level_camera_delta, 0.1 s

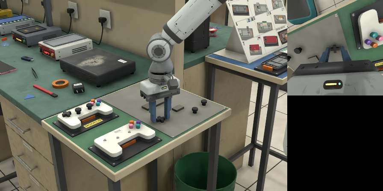R 37 553 974, 0 100 0, -90 0 -44, 38. Camera 569, -1 44 90, 100 3 0

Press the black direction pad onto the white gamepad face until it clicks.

R501500500500501500480
